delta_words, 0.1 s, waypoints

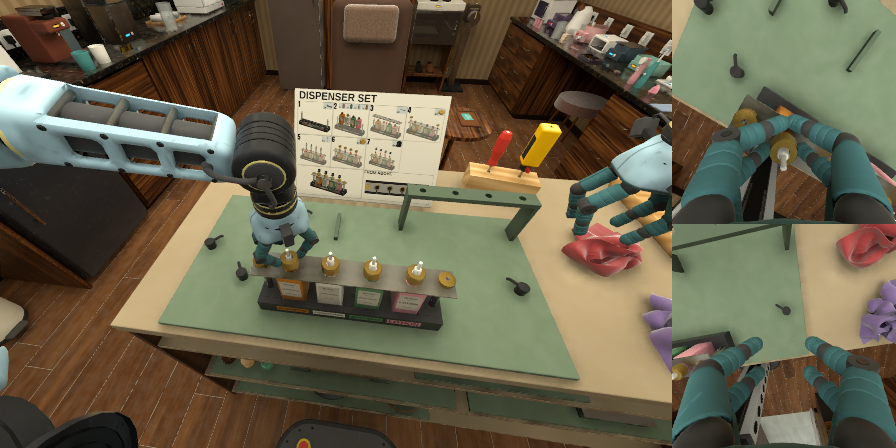R 398 289 260, 0 100 0, 96 0 -29, 43, tips 18 -30 131, 19 30 131, -19 30 131, -19 -30 131. L -92 379 280, -7 99 15, 91 0 42, 0, tips 19 10 127, 19 -2 124, -19 -21 131, -19 21 131. Base. Camera 546, 0 74 67, 100 0 0

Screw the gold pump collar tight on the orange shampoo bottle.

R right 0 tipaway 0 open 1t500501500i500499500m500500501r500501500 L right 6 away 1 cw 23t500497498i500506497m500525489r500475489 B500500501
